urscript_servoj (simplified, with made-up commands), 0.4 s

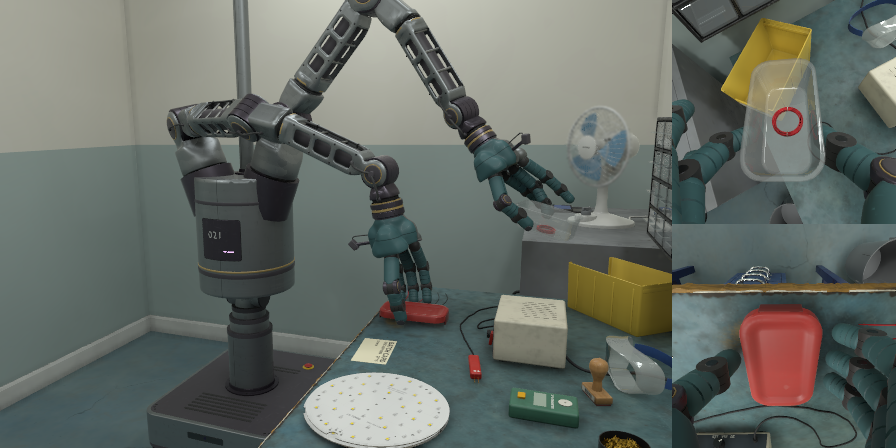R joints -54 100 31 39 -45 56 -100, 378 696 796, -1 21 -98, -100 0 1, 112, tips 0 -72 232, 37 73 234, 0 68 235, -37 68 235. L joints 74 15 -8 112 149 6 -80, 174 993 1009, 16 60 -78, 88 -44 -17, 71, tips 0 51 232, 37 -124 233, 0 -47 234, -37 -125 232. Torso joints 119. Camera 1697 1012 1257, -92 -35 -18, -36 93 -1
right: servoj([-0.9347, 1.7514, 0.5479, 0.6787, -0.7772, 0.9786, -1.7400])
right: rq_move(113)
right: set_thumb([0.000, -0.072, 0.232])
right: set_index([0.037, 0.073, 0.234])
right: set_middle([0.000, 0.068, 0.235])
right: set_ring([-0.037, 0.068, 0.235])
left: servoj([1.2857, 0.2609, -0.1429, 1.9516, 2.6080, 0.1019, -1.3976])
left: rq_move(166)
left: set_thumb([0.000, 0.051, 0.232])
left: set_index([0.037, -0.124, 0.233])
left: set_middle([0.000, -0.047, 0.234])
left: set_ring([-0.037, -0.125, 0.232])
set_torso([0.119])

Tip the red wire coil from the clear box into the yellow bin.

right: servoj([-0.9356, 1.7466, 0.5392, 0.6987, -0.7849, 0.9585, -1.7235])
right: set_index([0.037, 0.074, 0.235])
right: set_middle([0.000, 0.069, 0.235])
right: set_ring([-0.037, 0.069, 0.235])
left: servoj([0.9139, 0.3021, -0.5255, 1.9032, 2.7946, 0.0030, -1.3691])
left: rq_move(185)
left: set_thumb([0.000, 0.027, 0.226])
left: set_middle([0.000, -0.007, 0.222])
